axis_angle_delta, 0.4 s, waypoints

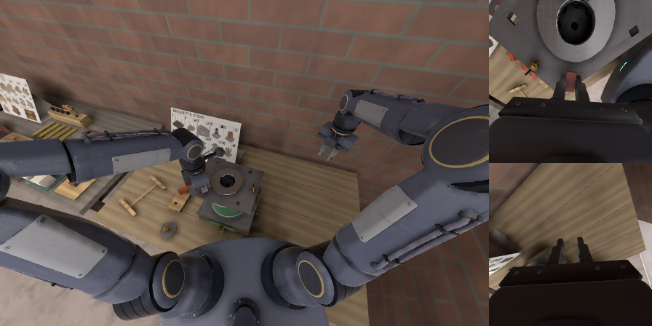R 427 -344 1106, 0 -1 -100, -79 -61 1, 26. L 342 127 1062, 0 0 -100, -93 -37 0, 16. Base. Camera 45 -5 1592, 60 -4 -80, -6 -100 0

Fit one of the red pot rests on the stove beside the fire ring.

right position: 0.0 0.0 0.0
left position: -0.1 0.0 -0.6; rotation: -0.21 -0.66 0.72 0.1; gripper: 2.7
base: 0.0 0.0 0.0
